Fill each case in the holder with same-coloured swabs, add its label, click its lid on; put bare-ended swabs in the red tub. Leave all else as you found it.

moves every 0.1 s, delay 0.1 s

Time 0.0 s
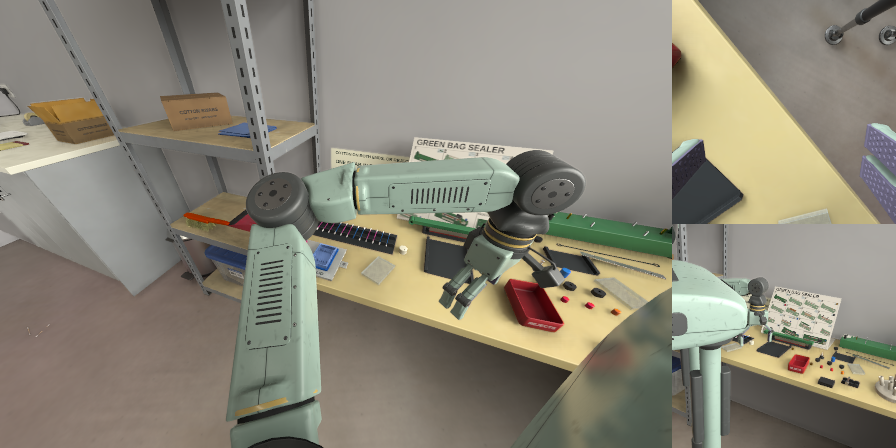C536 R569596319500600500414500449120e481552327

hold
R500497500
R500490500e500491500
R500482500e500482500
R500476500e500477500
R500475500e500477499
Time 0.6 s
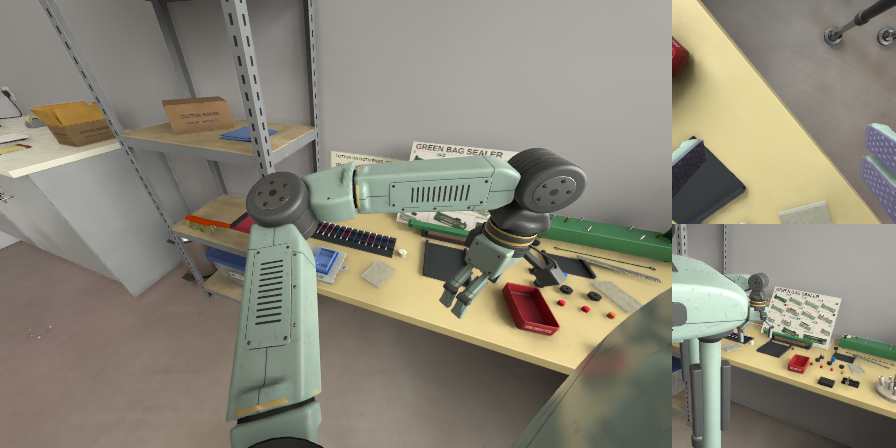C536 R569595319500600500414500449120e481552327

R500478500e500479499
R500483500e500482500
R500488500e499484501
hold
hold
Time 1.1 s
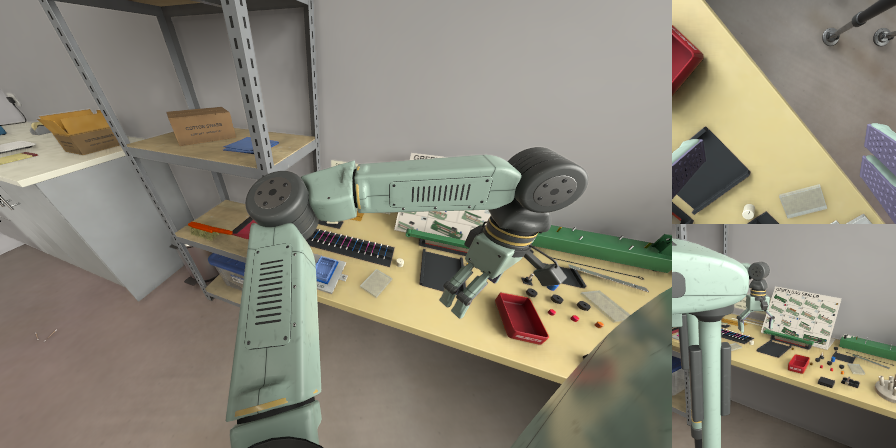C536 R569596319500600500414500449120e481552327

hold
hold
hold
B500501499
B502504493
B505509485
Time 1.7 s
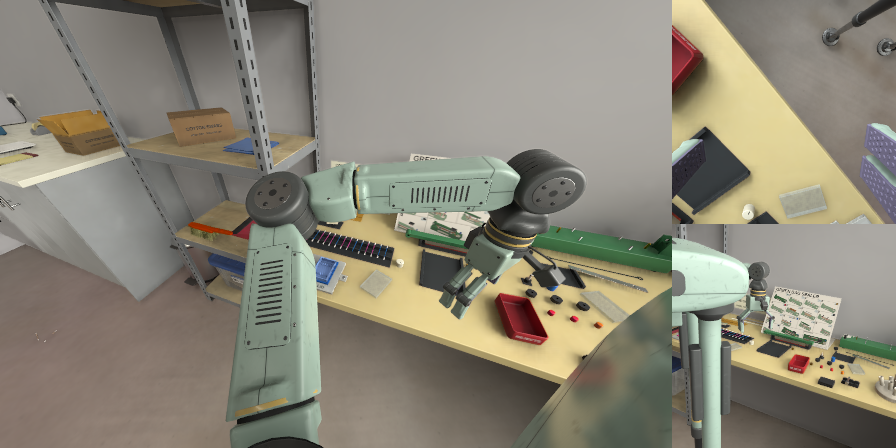C536 R569596319500600500414500449120e481551327

B508514476
B511519467
B514523459
B516527452
B519531446
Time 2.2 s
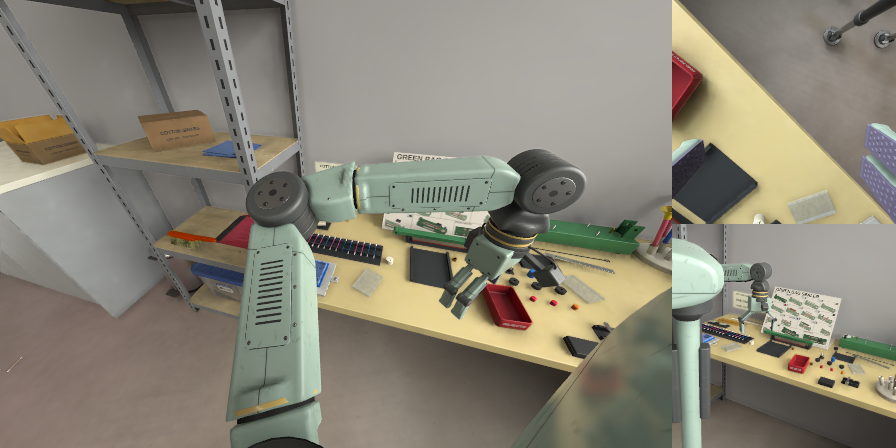C536 R569596319500600500414500449120e481551327

B521534439
B523536435
B524538431
B525539429
B525540427
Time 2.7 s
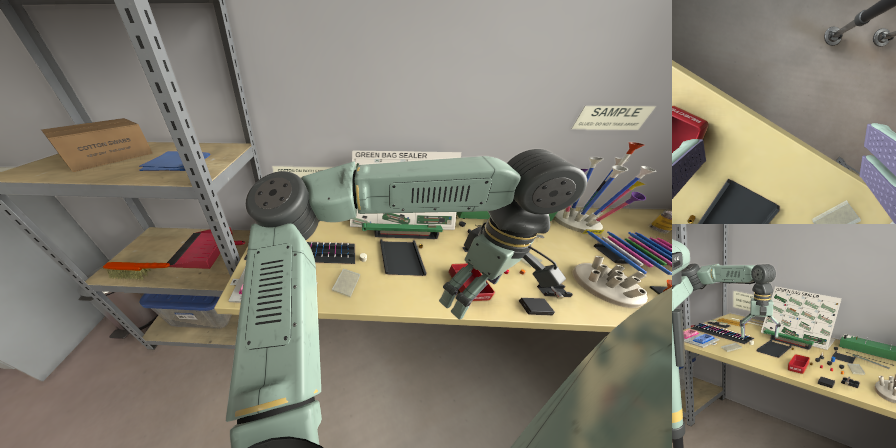C536 R569596319500600500414500449120e481551327

B525540428
B525540429
B525540429
B524538431
B523536435
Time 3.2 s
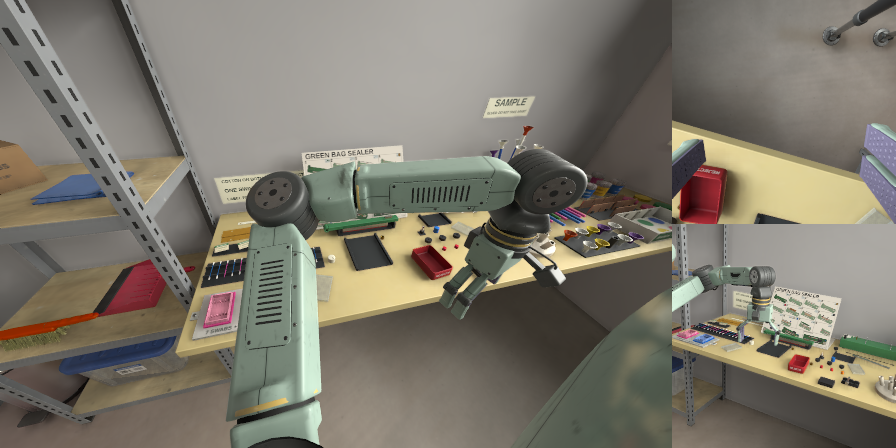C536 R569596319500600500414500449120e481551327

B520533441
B518530446
B515525454
B513521463
B510517470
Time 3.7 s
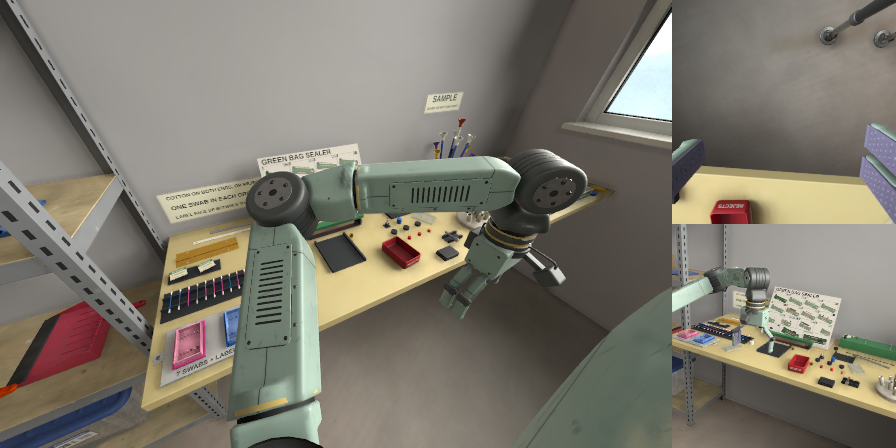C536 R569596319500600500414500449120e481551327

B507512479
B504508487
hold
hold
hold
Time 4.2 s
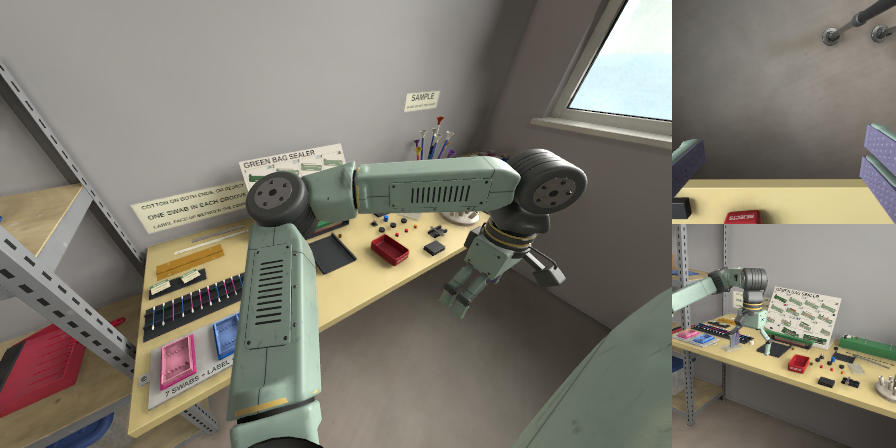C536 R569596319500600500414500449120e481551327

hold
hold
R491499500
R481498500499500500500
R466497500498500499500
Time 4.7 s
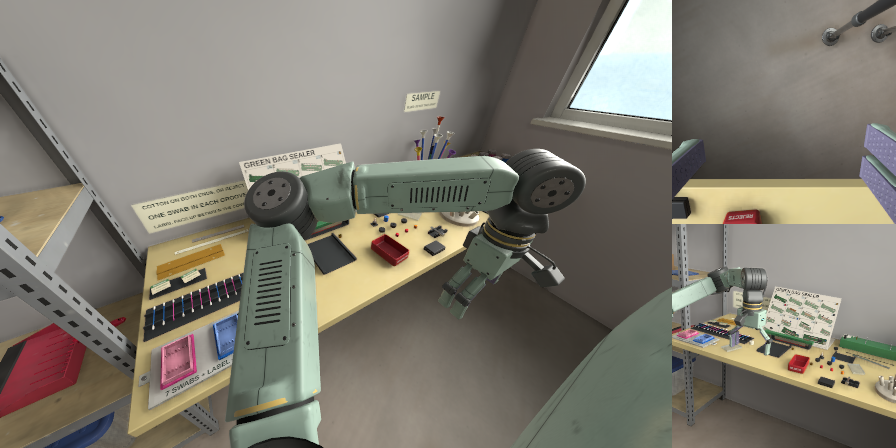C536 R568596319500600500414500449120e479551327

R454496500498500499500
R448495500498500499500
R445494500498500499500
R443494501498500499500e443500471
R443495500497500499500e446499466
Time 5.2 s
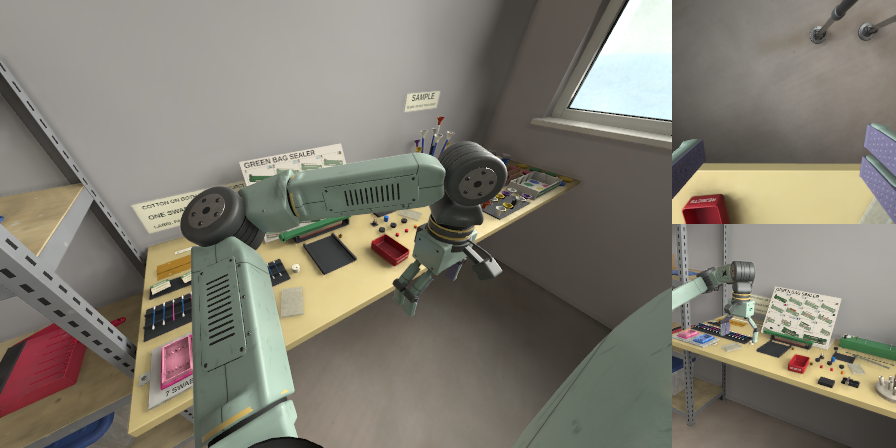C536 R544593319503600497414501449120e455556321

R443495500497500500500e449499462
R445495500497500500500e454500460
R445494500497500500500e457497455
R444494500497500499500e460496450
R444495500e466493447
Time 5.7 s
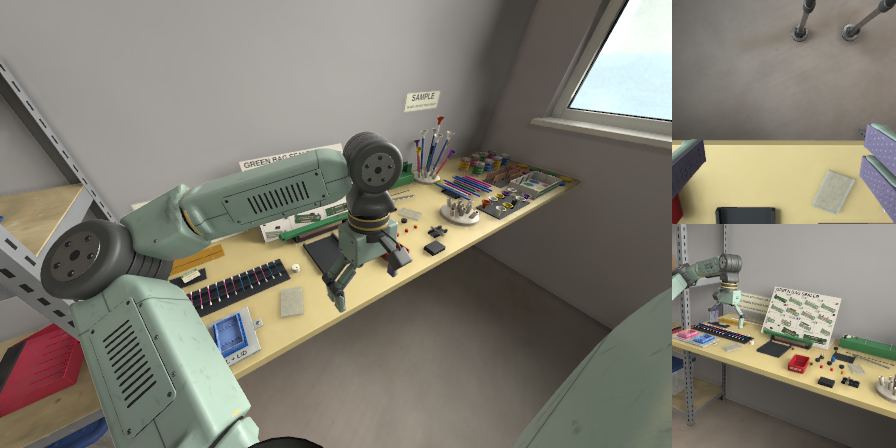C536 R513590319505600493414501449120e427555299

R444495501498500500500e470498449
R445494500497500500500e478496452
R444494501497499499500e482493449
R445495500498499499500e487494454
R444495501498500500500e491494458
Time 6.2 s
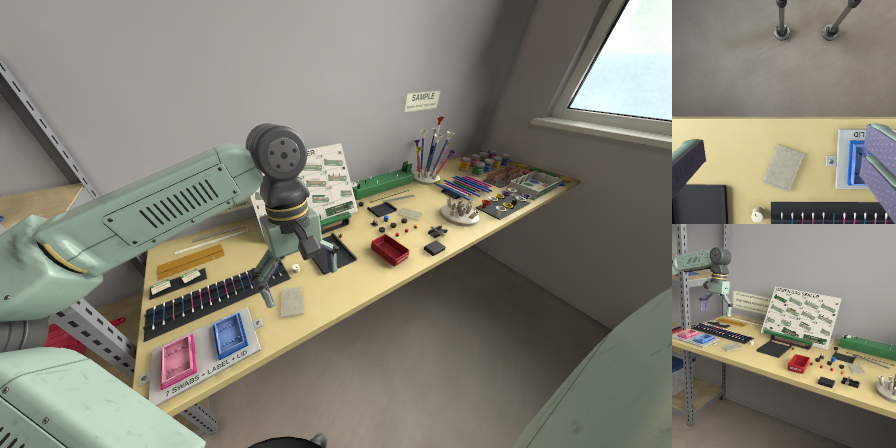C536 R483587319508599488414501449120e412554271

R445495501498500500500e495494465
R443494501498500500500e497492466
R443494500498500499500e500491471
R447495500498500500500e502490477
R455496501498500500500e504487483
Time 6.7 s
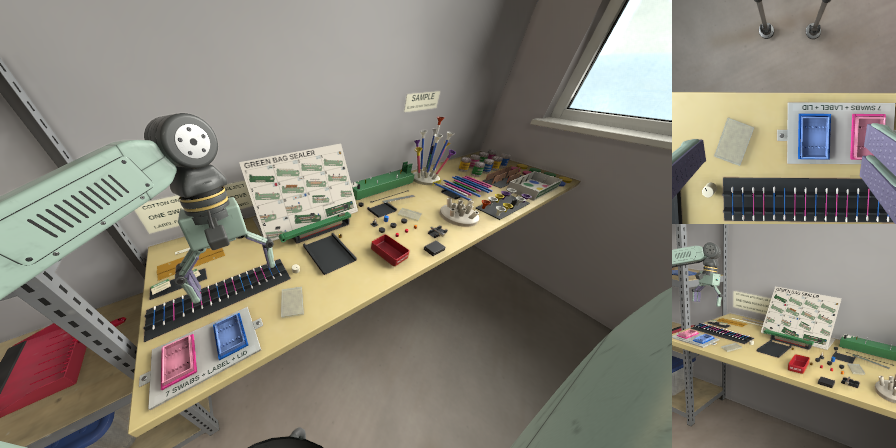C536 R452584319510598485414501449120e408551251

R466497501e503492491
R479498501499500501500
R491499501
hold
R500500500
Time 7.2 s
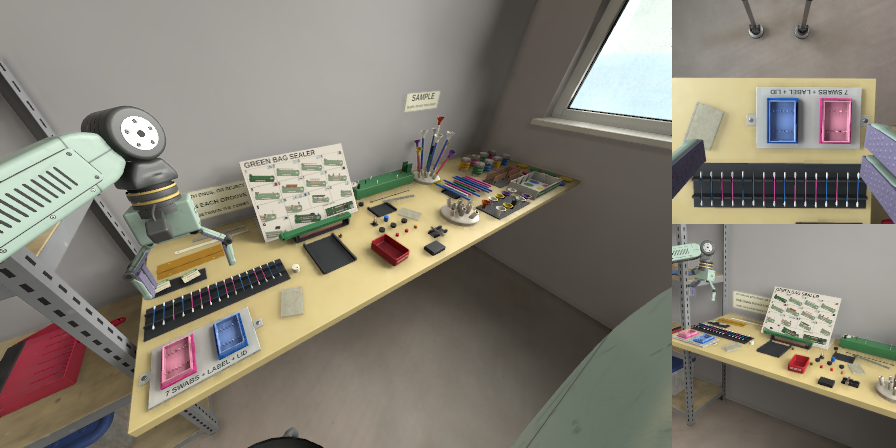C536 R436583319511598482414500449120e409548246

hold
hold
R498505505502500501460
R494512510504500502460
R489521517506500503460
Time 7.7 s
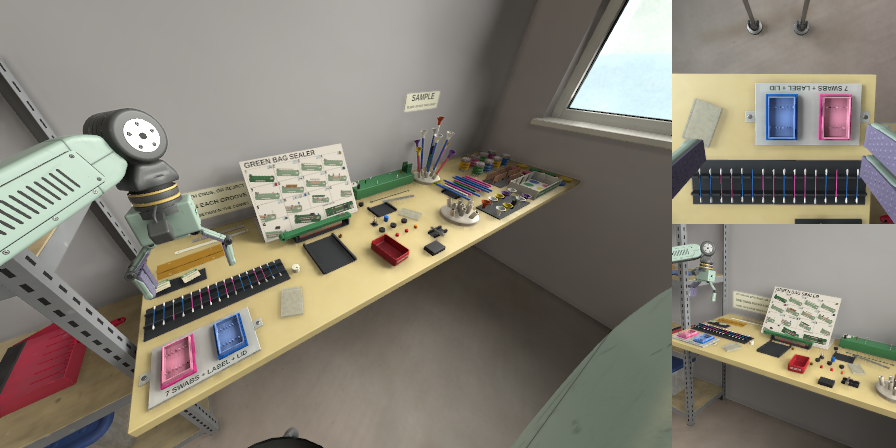C536 R435584321509598484414500449119e409548246

R485528524508500505460
R483534529510500506460
R482535530511500506460
R481536530511500507460e495516502
R480537531511500507460
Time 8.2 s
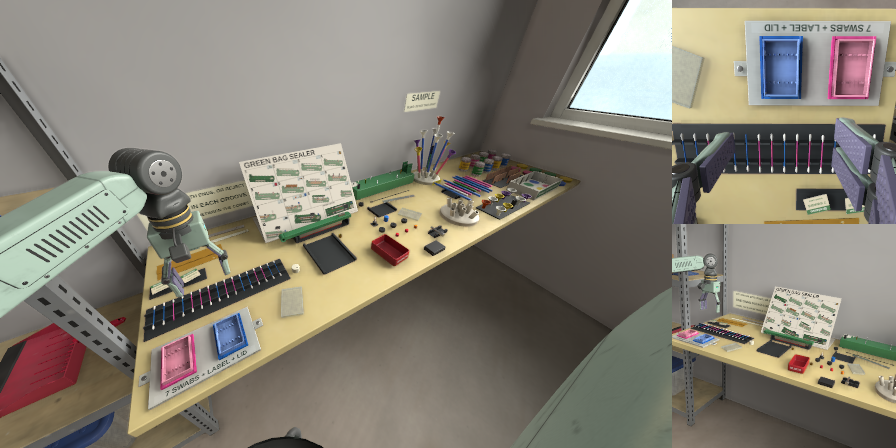C536 R427601334500600500414500449078e406557248

R481536530512501507460
R482537529512501507460
R485537525510500506460
R488537520508500504463
R493529511
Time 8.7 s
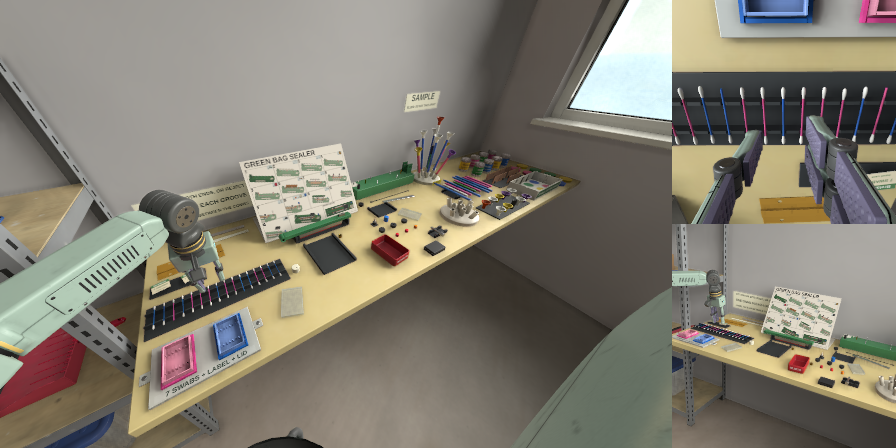C536 R417621349489598518414500450032e404567250

R497519504502500501500
R500509501
R500504500
hold
hold
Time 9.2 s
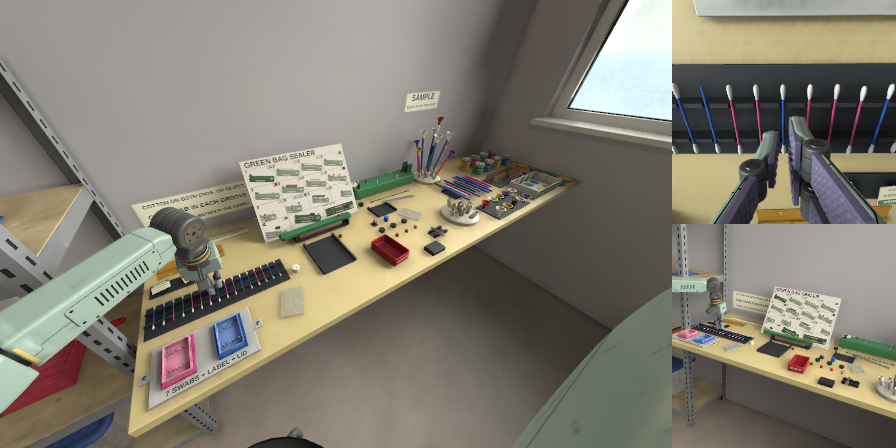C536 R416629351488597521414500450008e403572251

hold
R500505500
R501511500
R501511500
R500507500500500500492
R500503500
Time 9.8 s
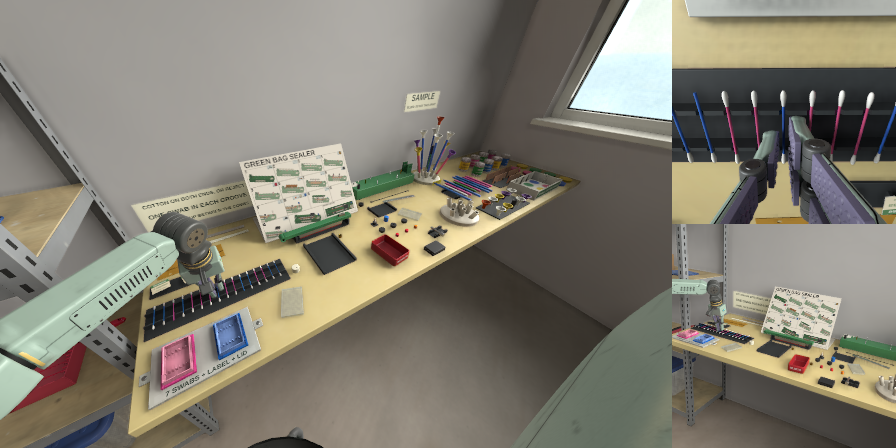C536 R416632351488597521414500450008e403574250

R500502500
hold
hold
hold
hold
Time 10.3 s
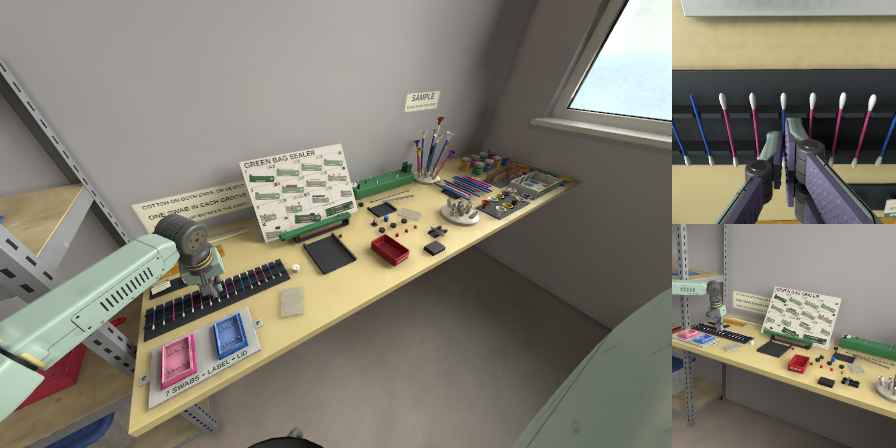C536 R416633351488597521414500450001e403574251

hold
R500498500
R501492500
R503486497
R513486486
R523490474
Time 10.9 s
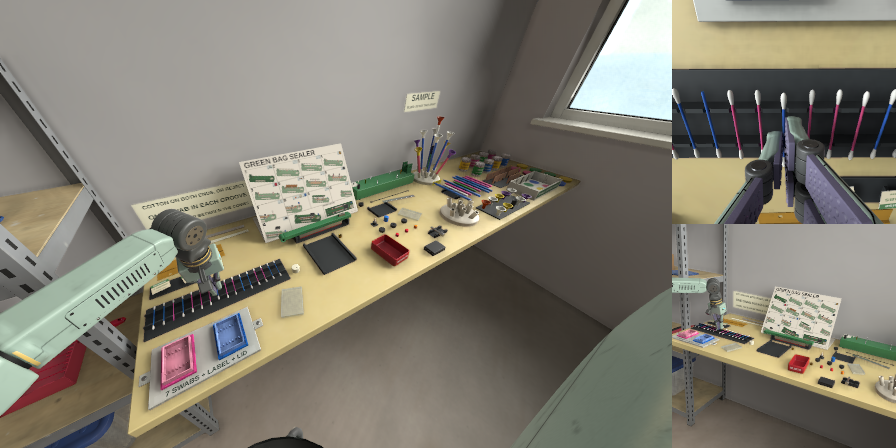C536 R417629350488597521414500450001e403573250

R529494466
R532498462
R533501462
R532501463
R526503470e501502482
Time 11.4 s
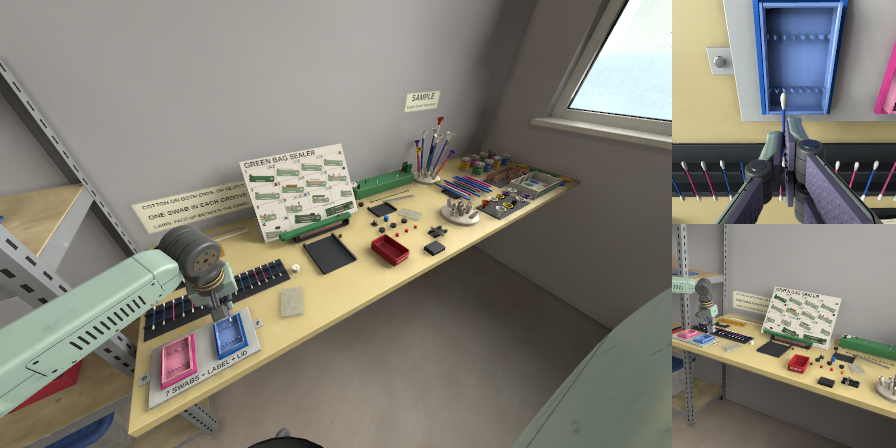C536 R434627331487597522414500450001e403569237

R518505480
R510506490
R503505497
hold
hold
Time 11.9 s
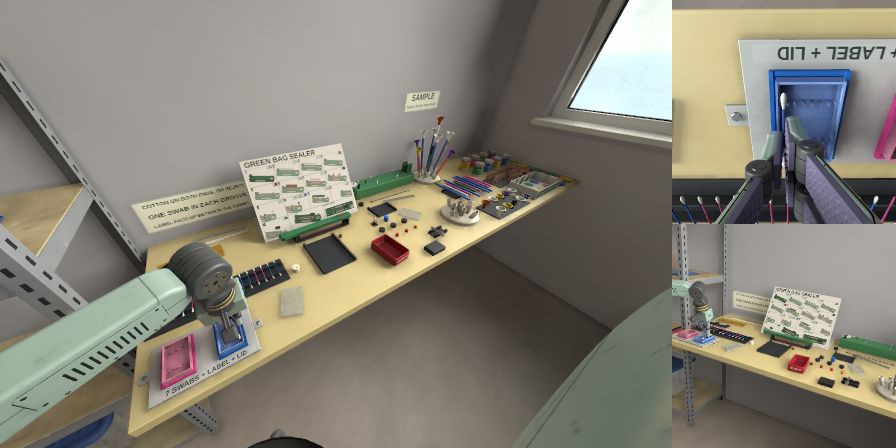C536 R441629324488597521414500450001e404570232

hold
R500503499
R500505499500500500510
R500504500500500500503
hold
R500500500
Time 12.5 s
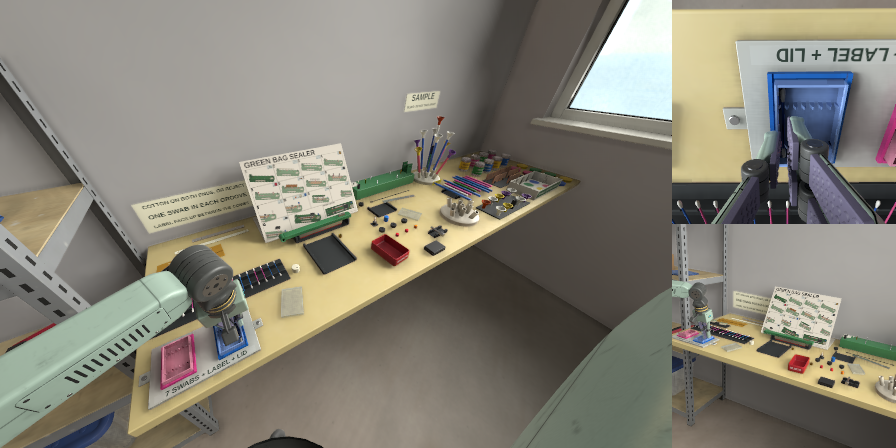C536 R441630324488597521414500450008e404571232

R500499500
R500496500
R500493501
R499493507
R498494516
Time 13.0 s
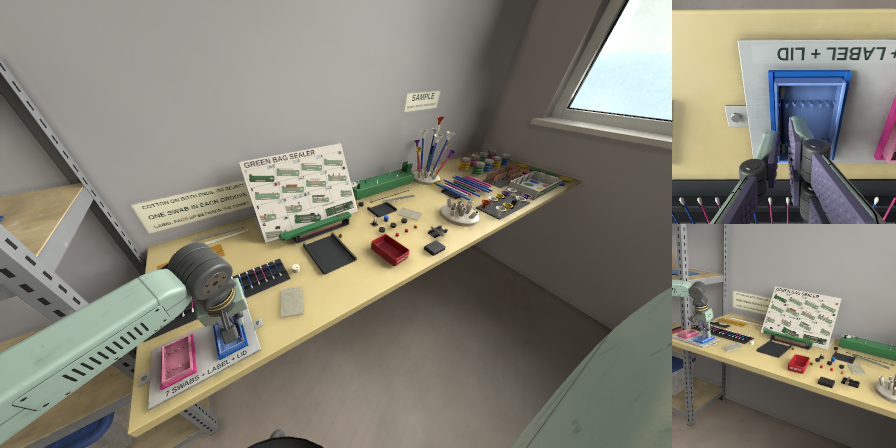C536 R441629324488597521414500450008e404570232

R496497530
R494499541
R493500548
R492500551
R492499552
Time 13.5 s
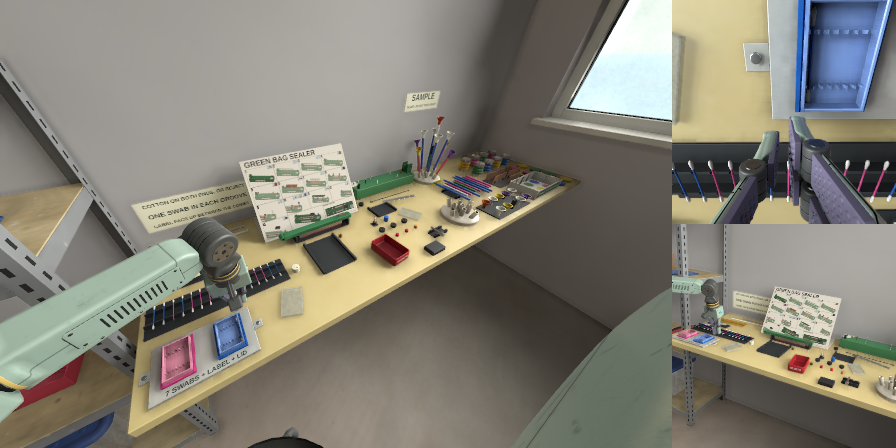C536 R438627341488597520414500450008e404568248

R493500547
R496503533
R497505520
R498505509
hold
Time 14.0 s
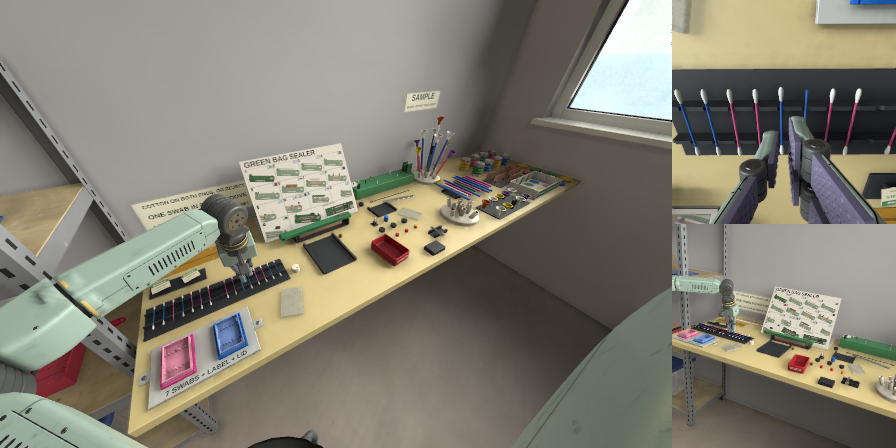C536 R435628362488597520414500450008e406569267

hold
hold
R500505500
R501511500
R501510500
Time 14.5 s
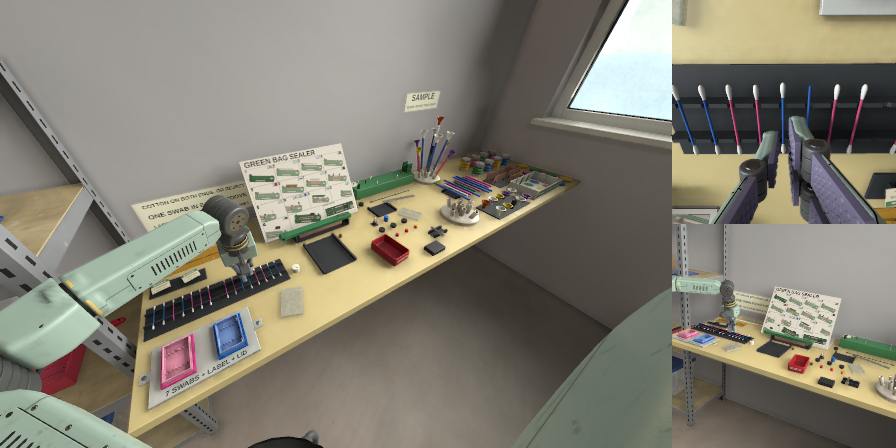C536 R435629363488597521414500450008e406570267

R500507500500500500492
R500504500
hold
R500502500
hold
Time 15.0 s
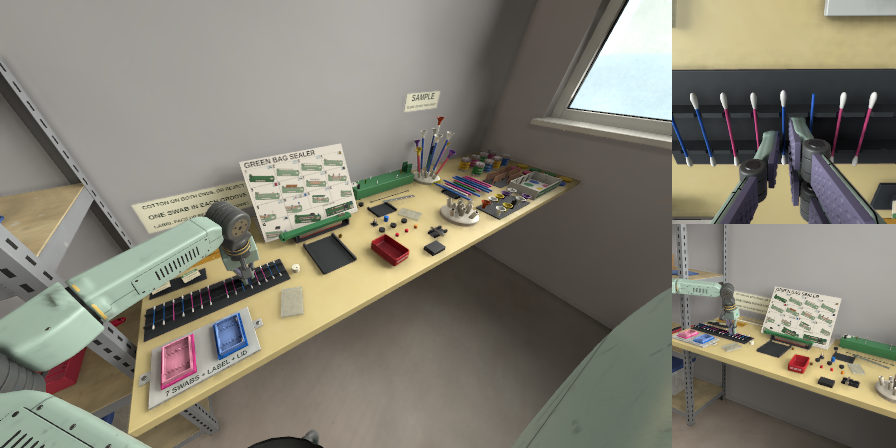C536 R435632363488597521414500450008e406571267

hold
hold
hold
R501498501
R501491499e500500500
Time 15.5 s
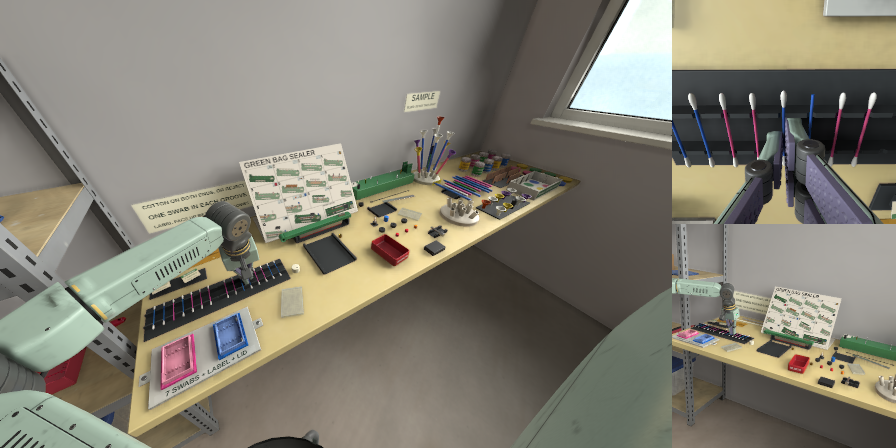C536 R435633363488597521414500450001e406571267

R500485495
R502487479
R504490462
R504495452
R504498448
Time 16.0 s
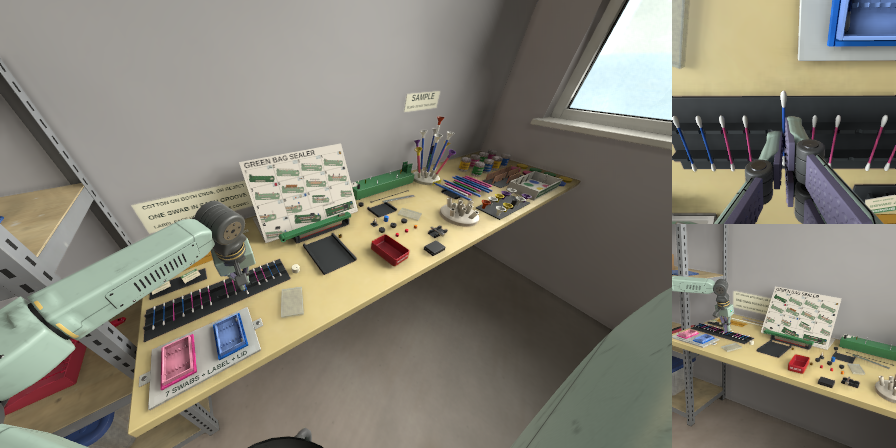C536 R436627351488597522414500450001e405569259

R505501448
R505501450
R505503457
R503505469
R502506484
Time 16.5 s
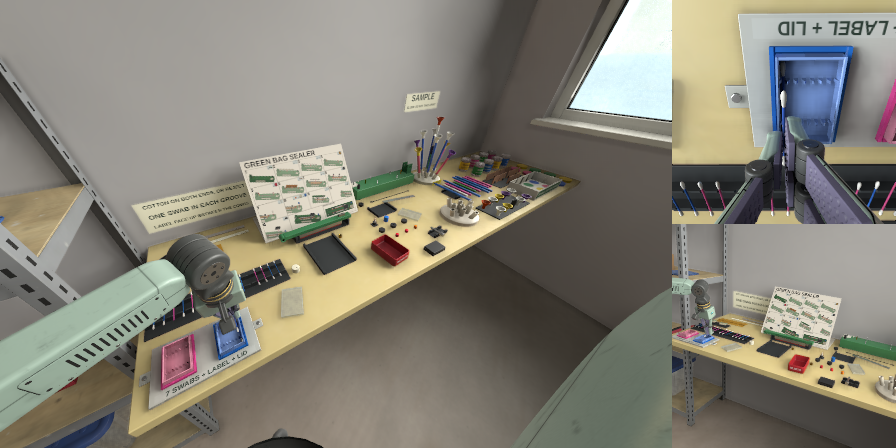C536 R439627326488597522414500450001e404569234

R500505495
hold
hold
hold
R500503500
R500505500500500500510
